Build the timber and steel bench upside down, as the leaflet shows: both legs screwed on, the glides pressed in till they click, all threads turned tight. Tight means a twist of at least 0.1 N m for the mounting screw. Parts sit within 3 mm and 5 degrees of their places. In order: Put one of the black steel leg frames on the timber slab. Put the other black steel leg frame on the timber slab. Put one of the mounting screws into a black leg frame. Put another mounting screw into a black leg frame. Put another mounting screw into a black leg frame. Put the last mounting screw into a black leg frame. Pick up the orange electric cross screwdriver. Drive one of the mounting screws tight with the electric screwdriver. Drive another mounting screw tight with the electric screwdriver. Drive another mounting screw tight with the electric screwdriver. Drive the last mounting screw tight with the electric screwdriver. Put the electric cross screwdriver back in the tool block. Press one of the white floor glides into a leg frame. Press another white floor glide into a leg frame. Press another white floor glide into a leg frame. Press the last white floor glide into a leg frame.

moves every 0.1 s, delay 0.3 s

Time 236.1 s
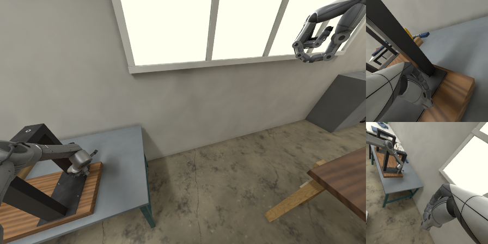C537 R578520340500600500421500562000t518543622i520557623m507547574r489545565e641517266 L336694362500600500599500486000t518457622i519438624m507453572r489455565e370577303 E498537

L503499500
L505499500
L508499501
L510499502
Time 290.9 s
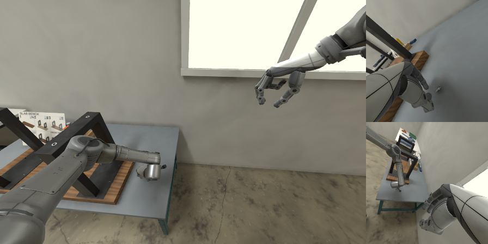C537 R568550342500600500422500562024t515530634i525571635m507571635r489543571e641515260 L434705363489599500574508433003t517463622i519436624m507453580r489457571e407592323 E498537

L501501501503502498500
hold
L499499500
hold
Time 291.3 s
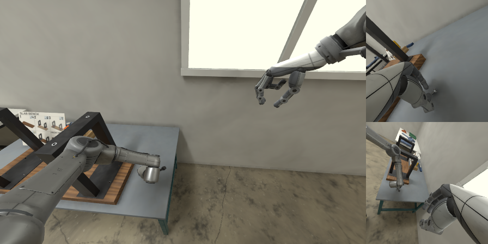C537 R568550342500600500422500562024t515530634i525571635m507571635r489543571e642515260 L436706365492599507571510431003t517463622i519436624m507453580r489457571e407592323 E498537

hold
L499501499
L499503499500501500500
L500505499
L500505500
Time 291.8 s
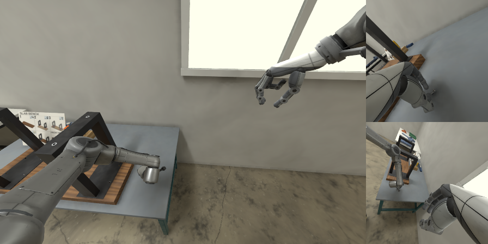C537 R568550342500600500422500562024t515530634i525571635m507571635r489543571e642515260 L436707365493599507571510431003t517463622i519436624m507453580r489457571e407592323 E498537

L499505500
L499504499
hold
L500501499
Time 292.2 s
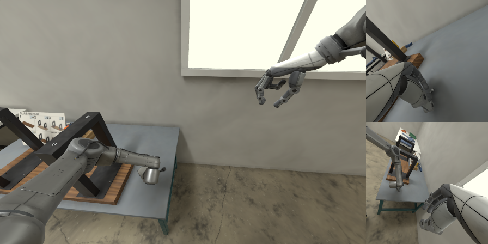C537 R568550342500600500422500562024t515530634i525571635m507571635r489543571e642515260 L436709365492599507571510430003t517463622i519436624m507453580r489457571e407594322 E498537

hold
hold
hold
hold
L499501499
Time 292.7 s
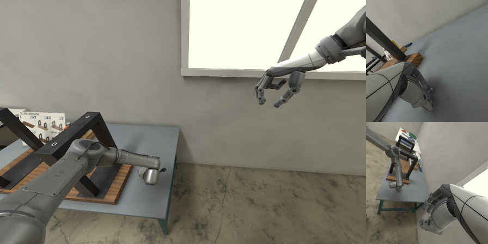C537 R568550342500600500422500562024t515530634i525571635m507571635r489543571e641515260 L436710365493599507571510430002t517463622i519436624m507453580r489457571e408595322 E498537

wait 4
Lt500501501
hold
hold
Lt500498501i500504500
Lt501496500i501505500
Li501505500
Lt501495500i501505500
Li500505500
L500501499t501496500
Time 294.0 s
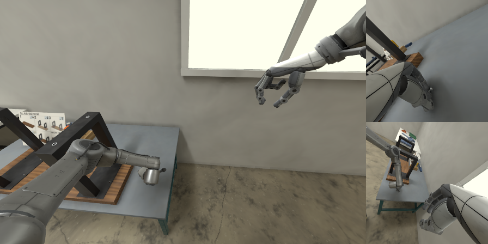C537 R568550342500600500422500562024t515530634i525571635m507571635r489543571e641515260 L436710365493599507571510430000t518460622i519440624m507453580r489457571e408595322 E498537

Lt500499499i500501499
L500501498t500496498i501503498m500500498r500500498
Lt500496498i501504497m500500496r500500497
Lt500496499r500500497
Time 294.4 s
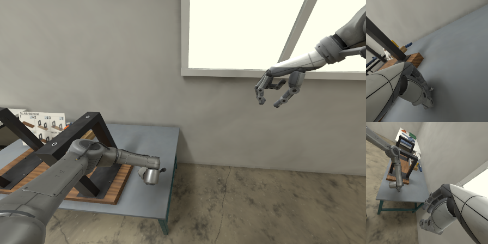C537 R568550342500600500422500562024t515530634i525571635m507571635r489543571e641515260 L436710365493599507571511430000t518457622i519442624m507453580r489457571e408595322 E498537

Lt500496499m500500497r500500497
Lt500495498i500505498m500500497r500500497
Lt500495498i501505498m500500497r500500497
L499499499t500495498m500500497r500500497
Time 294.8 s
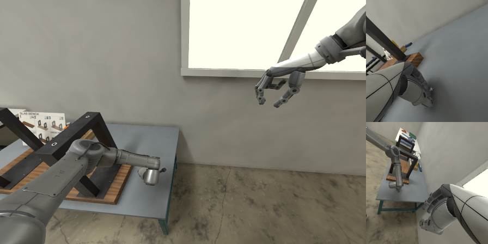C537 R568550342500600500422500562024t515530634i525571635m507571635r489543571e641515260 L436710365493599507571510430000t519457622i520442623m507453576r489457568e408595322 E498537

Lt500495498m500500497r500499497
L499498499t500496499m500500497r500499497
L500496499t500498499i500502499m500499498
L500494499m500499500r500499500
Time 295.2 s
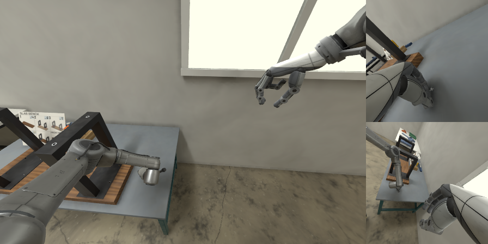C537 R568550342500600500422500562024t515530634i525571635m507571635r489543571e642515260 L436710365493599507571510430000t519457622i520442623m507453572r489456564e408595322 E498537

L499493500t500498499m500500502r500499502
L499493500r500500502
L499492499
L499493499
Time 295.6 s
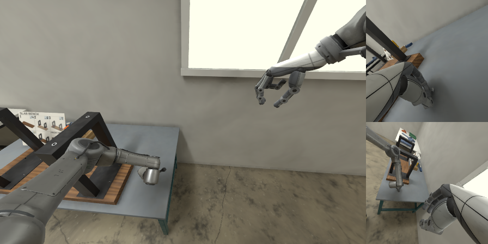C537 R568550342500600500422500562024t515530634i525571635m507571635r489543571e642515260 L436708365493599507571510430000t518457622i520443623m507452571r489455563e407593322 E498537

L499494500
hold
hold
hold
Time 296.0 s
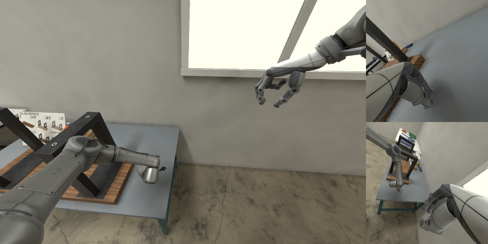C537 R568550342500600500422500562024t515530634i525571635m507571635r489543571e642515260 L436706365493599507571510430000t518457622i520443623m507453572r489455564e406591323 E498537

R494504499498502500500t500503500i500497500m500497500 L499498498500501499500
R488511500495504501500i500498500m500499500 L499497498500502499500
R481518502493507501500t500501500i500499500 L498495498500503498500t500497499
R477523503491509502500i500499500 L498494497500504498500t500497499
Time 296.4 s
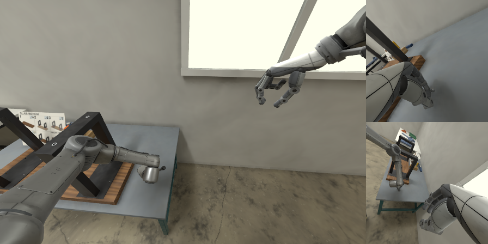C537 R567551342500600499422500563023t515531634i525570635m507570635r489543571e641515260 L436705365493599507570510430000t518457622i520443623m507453572r489455564e406591323 E498537

R473528503489511502500t500504499i500497499m500498499r500500499 L497493497500505498500t500497499i500503499
R470531503488512502500t500501500i500499500m500499500r500500501 L498493496499505497500t500497499
R469533503487513503500t500502500i500499500r500500501 L498493496499505497500t500497499m500499499r500499499
R469534504487513503500t500505499i500498500m500498500r500500498e483494534 L497492497499505497500t500496499
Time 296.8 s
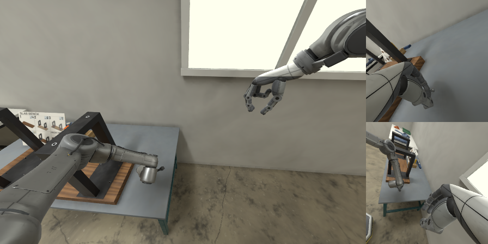C537 R558561343496599485431508572019t516533634i525568635m507569635r489543571e638513269 L435703364496600507566508426000t518457622i520443623m507453572r489455564e402588323 E498537

R469534504488513503500t500499500i501500500m500501500r500500499 L498492497499505497500t500496499
R469534504488512503500i500501500m500500501r500500501 L497492496499506497500
R469535504487512503500r500500502 L498493496499506497500t500496498i501504498
R469535504488513503500r500500501 L498493496499505497500
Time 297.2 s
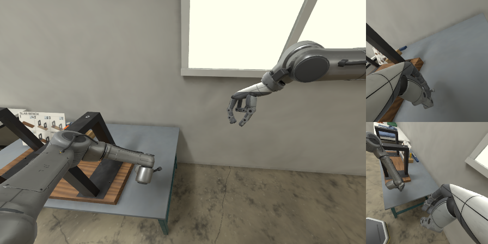C537 R545576345488594467445521581014t516537633i526566635m507567635r489543570e632511283 L435700363501600506561504421000t519456622i519443624m507452571r489454563e398584322 E498537

R469535504488513502500e475504537 L498493497499505497500
R469535504488513503500e472506537 L497492496499506497500
R468536504488513503500 L497493496499506497500t500496498
R469536504487513503500 L497493496499505497500t500496498
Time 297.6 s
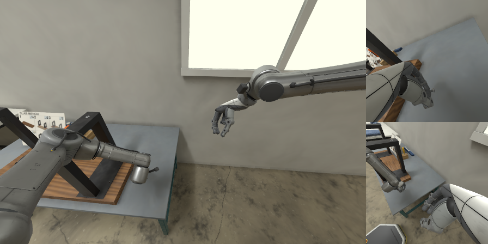C537 R532591346478585453459536584018t516533634i525568635m507568636r489543572e623512298 L434697362505600504554501416000t519456622i520443624m507452571r489454563e393580321 E498537

R469535504487513503500 L498493497499505498500t500496498m500500499r500500499
R470536504488513503500 L499493496499505498500t500495498i501505498
R470536504488513502500e471520530 L499493496499505497500
R470535504488513502500e470522528 L498493496499505497500t500495498
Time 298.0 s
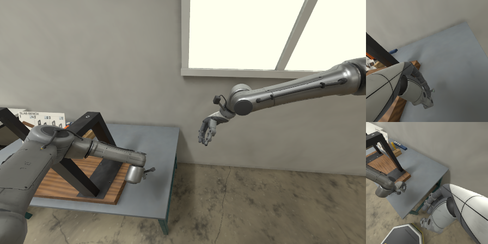C537 R518606348465573442473551581018t516533634i525568635m507568636r489543572e612518313 L434695360509600502547498412000t519456622i520443624m507452571r489454563e389576319 E498537

R469535503488513503500e471526526 L498494496500505497500t500495498
R470535503488513503500e472529524 L498494496500505498500t500495498m500500499r500500499
R471534503487513503500 L498494497499504498500t500495498
R472534503487513503500 L499494497499504498500t500495498
